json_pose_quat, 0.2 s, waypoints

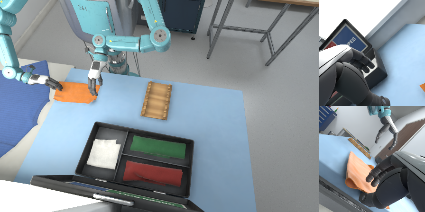R 442 -194 866, 4 56 -83, 7 83 56, 26, tips 15 25 125, 21 66 125, 4 66 125. L 477 90 987, 34 0 -94, -94 0 -34, 70, tips 15 -5 124, 21 -89 125, 4 -89 126. Base. Camera 894 441 1683, -46 -4 -89, -14 99 3
{"right": {"position": [0.442, -0.194, 0.866], "rotation": [0.010, 0.042, 0.955, 0.292], "gripper": 0.026, "thumb": [0.015, 0.025, 0.125], "index": [0.021, 0.066, 0.125], "middle": [0.004, 0.066, 0.125]}, "left": {"position": [0.477, 0.090, 0.987], "rotation": [0.122, -0.697, 0.695, -0.122], "gripper": 0.070, "thumb": [0.015, -0.005, 0.124], "index": [0.021, -0.089, 0.125], "middle": [0.004, -0.089, 0.126]}, "base": [0.000, 0.000, 0.000]}

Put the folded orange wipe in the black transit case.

{"right": {"position": [0.442, -0.195, 0.866], "gripper": 0.018, "thumb": [0.015, 0.030, 0.125], "index": [0.021, 0.064, 0.125], "middle": [0.004, 0.064, 0.125]}, "left": {"position": [0.476, 0.090, 0.986], "rotation": [0.120, -0.700, 0.694, -0.120], "thumb": [0.015, -0.004, 0.124]}}
